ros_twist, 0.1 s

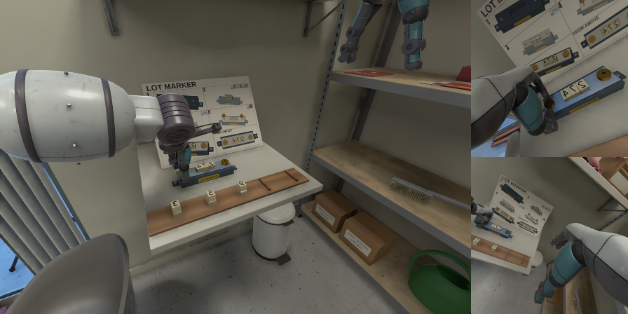R 593 -407 371, 0 0 -100, 100 0 0, 119, tips 21 -14 152, 30 130 154, 6 130 155. L 812 -20 30, 0 0 -100, -98 -19 0, 18, tips 24 -31 133, 26 -85 135, 9 -54 93. Camera 265 -27 400, 82 -26 -51, -30 -96 0

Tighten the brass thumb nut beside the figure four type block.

right_twist: {linear: {x: 0.000, y: 0.001, z: 0.000}, angular: {x: 0.00, y: 0.00, z: 0.00}}
right_gripper: {position: 0.119}
right_thumb: {thumb_x: 0.000, thumb_y: 0.000, thumb_z: 0.000}
right_index: {index_x: 0.000, index_y: 0.000, index_z: 0.000}
right_middle: {middle_x: 0.000, middle_y: 0.000, middle_z: 0.000}
left_twist: {linear: {x: 0.000, y: 0.001, z: 0.000}, angular: {x: 0.00, y: 0.00, z: 0.00}}
left_gripper: {position: 0.012}
left_thumb: {thumb_x: 0.000, thumb_y: -0.019, thumb_z: 0.000}
left_index: {index_x: 0.000, index_y: 0.020, index_z: 0.000}
left_middle: {middle_x: 0.000, middle_y: 0.000, middle_z: 0.000}
